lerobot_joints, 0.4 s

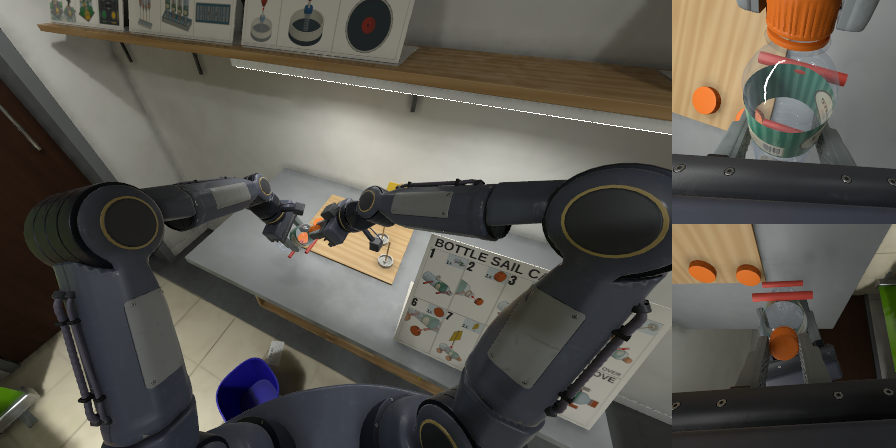R joints -12 21 6 110 17 19 119, 501 -18 195, 45 55 -70, -83 55 -9, 29. L joints -16 42 -5 83 7 49 70, 551 40 111, 9 -39 -92, -88 40 -26, 57. Torso joints 511. Base. Camera 53 -10 676, 69 -9 -72, -12 -99 0
{"right_j1.pos": -12.3, "right_j2.pos": 20.8, "right_j3.pos": 6.0, "right_j4.pos": 110.3, "right_j5.pos": 17.3, "right_j6.pos": 18.8, "right_j7.pos": 119.0, "right_grip.pos": 26, "left_j1.pos": -15.8, "left_j2.pos": 41.9, "left_j3.pos": -4.8, "left_j4.pos": 83.2, "left_j5.pos": 6.8, "left_j6.pos": 49.4, "left_j7.pos": 70.5, "left_grip.pos": 52, "t1.pos": 511.0, "forward.pos": 0.0, "left.pos": 0.0, "turn_left.pos": 0.0}

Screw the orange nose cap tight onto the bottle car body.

{"right_j1.pos": -12.7, "right_j2.pos": 20.8, "right_j3.pos": 5.7, "right_j4.pos": 110.2, "right_j5.pos": 16.7, "right_j6.pos": 19.0, "right_j7.pos": 118.9, "right_grip.pos": 40, "left_j1.pos": -15.7, "left_j2.pos": 42.1, "left_j3.pos": -4.8, "left_j4.pos": 82.9, "left_j5.pos": 6.6, "left_j6.pos": 49.9, "left_j7.pos": 70.3, "left_grip.pos": 43, "t1.pos": 511.0, "forward.pos": 0.1, "left.pos": 0.0, "turn_left.pos": 0.0}
